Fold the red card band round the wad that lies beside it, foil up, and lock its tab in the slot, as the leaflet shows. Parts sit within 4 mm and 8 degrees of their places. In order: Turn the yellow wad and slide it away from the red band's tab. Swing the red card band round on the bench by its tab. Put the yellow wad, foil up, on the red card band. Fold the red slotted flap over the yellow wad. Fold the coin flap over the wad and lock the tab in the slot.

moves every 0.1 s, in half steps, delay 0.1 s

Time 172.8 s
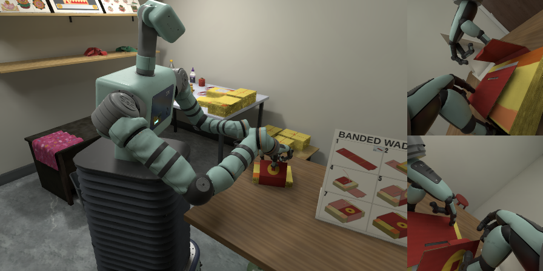C525 R577630465525596512587472540028t513511590i513567591m505536562e495609397 L574643485536589473430545555047t513501604i513419605m505463562e496628566

R503524513495522511500 Lt499503499i499501500
R502524509497514512500t501500500
R500518506497506510500
R499508504 Lt499503499
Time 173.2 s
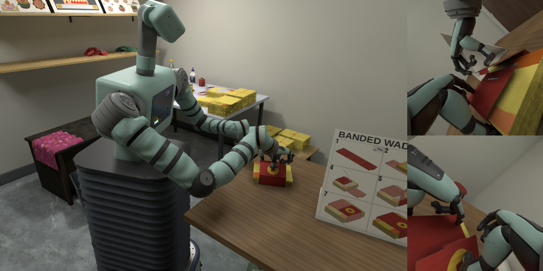C525 R578636469518598506594481529028t512511590i513567591m505536562e497610406 L574643485536589473430545555047t513501604i512419605m505463562e496628566

R498500499498500501500 Li500501500
Lt499503500
hold
hold
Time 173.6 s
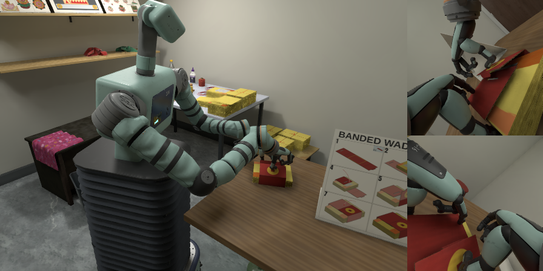C525 R578636469516599505594483529028t513511590i513567591m505536562e497609408 L574643485536589473430545555048t513502604i512420605m505463562e496628566

L499496502503506505500
L499494502506514508500t499504499
L500496500506514508500t500501500i501500500
L500498500507508506500t501499500
